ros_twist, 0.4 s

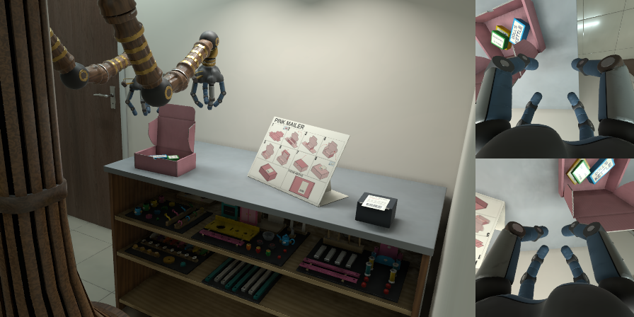R 751 -173 1135, 18 12 -98, 68 70 21, 46, tips 0 -32 179, 33 0 179, 0 34 179, -33 0 179. L 754 190 1057, 0 -15 -99, -56 82 -13, 94, tips 0 57 179, 57 0 179, 0 -56 179, -56 0 179. Base. Camera -820 -1177 1447, 84 45 -29, 48 -88 4

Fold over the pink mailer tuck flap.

right_twist: {linear: {x: -0.002, y: 0.089, z: 0.059}, angular: {x: -0.08, y: -0.24, z: 0.05}}
right_gripper: {position: 0.031}
right_thumb: {thumb_x: 0.000, thumb_y: 0.015, thumb_z: 0.000}
right_index: {index_x: -0.013, index_y: 0.000, index_z: 0.000}
right_middle: {middle_x: 0.000, middle_y: -0.014, middle_z: 0.000}
right_ring: {ring_x: 0.015, ring_y: 0.000, ring_z: 0.000}
left_twist: {linear: {x: 0.047, y: 0.034, z: -0.074}, angular: {x: 0.02, y: -0.13, z: -0.76}}
left_gripper: {position: 0.147}
left_thumb: {thumb_x: 0.000, thumb_y: 0.050, thumb_z: 0.000}
left_index: {index_x: 0.050, index_y: 0.000, index_z: 0.001}
left_middle: {middle_x: 0.000, middle_y: -0.050, middle_z: 0.001}
left_ring: {ring_x: -0.050, ring_y: 0.000, ring_z: 0.000}
cmd_vel: {linear: {x: 0.000, y: 0.000}, angular: {z: 0.000}}
